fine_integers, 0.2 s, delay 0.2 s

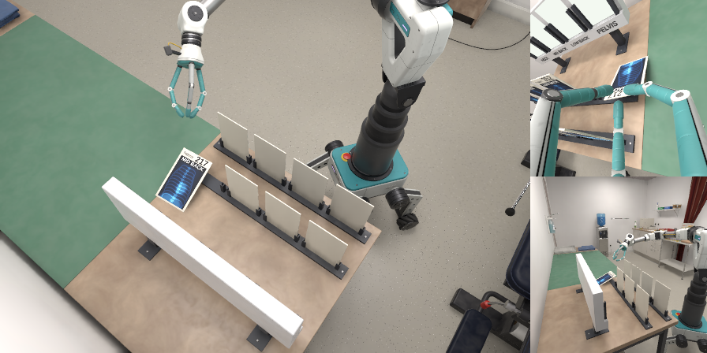R 711 -20 167, 29 80 -52, 18 -58 -80, 18, tips 0 -15 199, 13 7 199, -13 7 199. Base. Camera 685 795 1103, -13 -50 -86, -96 26 0
71094,-2024,16749,-21489,-288,-4179,1752,0,-1542,19939,1328,727,19914,-1301,730,19905,0,0,0

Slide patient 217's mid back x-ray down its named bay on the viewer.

70935,-1909,12077,-20100,3364,-2870,1739,0,-1499,19940,1341,724,19909,-1314,727,19900,-1,-22,-2
